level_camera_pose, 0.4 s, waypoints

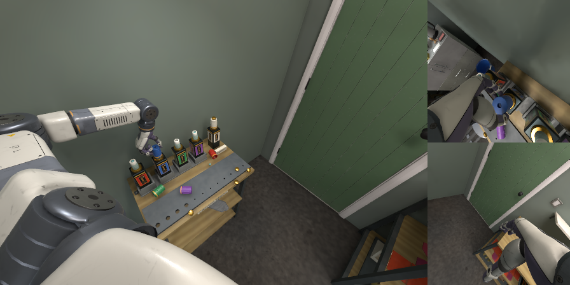R 587 374 -4, 0 100 0, 53 0 85, 96, tips 15 -12 123, 21 106 124, 4 106 125, -13 107 122, -28 104 102. L -284 530 503, 35 93 15, 85 -38 37, 39, tips 15 -18 125, 24 -73 126, 6 -71 126, -10 -40 66, -21 -39 59. Base. Head 32 44. Camera 766, 0 69 72, 100 0 0
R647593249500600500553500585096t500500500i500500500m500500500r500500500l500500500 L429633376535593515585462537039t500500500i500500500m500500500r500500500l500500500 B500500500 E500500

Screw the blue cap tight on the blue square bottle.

L429633376537593497592462494021t501476494i499513497m500512496r500500496l501500496
